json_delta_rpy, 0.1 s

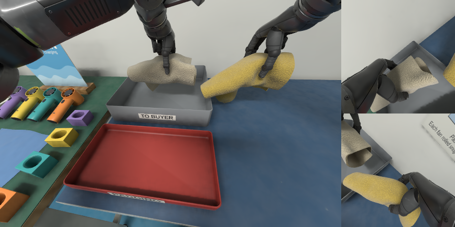R 654 -179 957, 0 0 -100, 99 14 0, 60, tips 16 9 124, 23 83 125, 5 83 125, -10 43 56, -22 41 51. L 690 82 947, 0 0 -100, -100 4 0, 66, tips 18 -6 124, 23 -87 125, 6 -88 126, -11 -43 56, -22 -42 51. Base. Head 8 22. Camera 281 12 1114, 71 13 -69, 13 -99 -5

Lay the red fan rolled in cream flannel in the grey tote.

{"right": {"grip": 0.47}, "left": {"position": {"x": 6.1, "y": -0.5, "z": -4.4}, "grip": 0.54}}
